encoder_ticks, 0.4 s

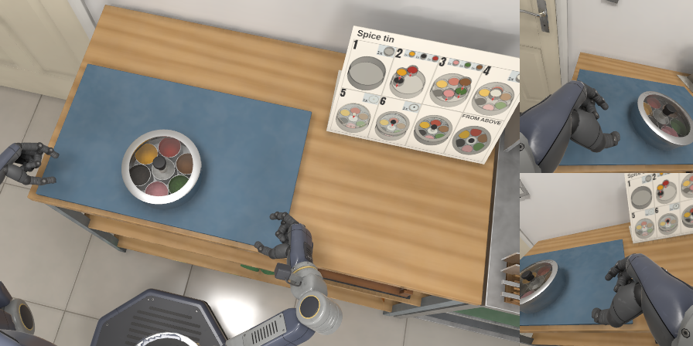R joints 85 7 -33 113 63 -97 2, 389 -294 145, 20 74 -64, 97 -26 1, 37, tips 15 12 124, 15 82 126, 6 44 74, -10 40 66, -21 39 59. L joints 72 2 -35 120 53 -89 12, 419 217 158, 19 -74 -64, -97 -26 0, 28, tips 15 -17 124, 15 -76 125, 6 -43 74, -10 -40 66, -22 -39 59. Torso joints 643. Base. Camera 164 -326 1212, 31 7 -95, 23 -97 0
3016,2130,1674,3334,2766,945,2076,37,15,12,124,15,82,126,6,44,74,-10,40,66,-21,39,59,2868,2074,1644,3418,2656,1035,2189,28,15,-17,124,15,-76,125,6,-43,74,-10,-40,66,-22,-39,59,643,0,0,2048

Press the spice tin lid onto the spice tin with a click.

done
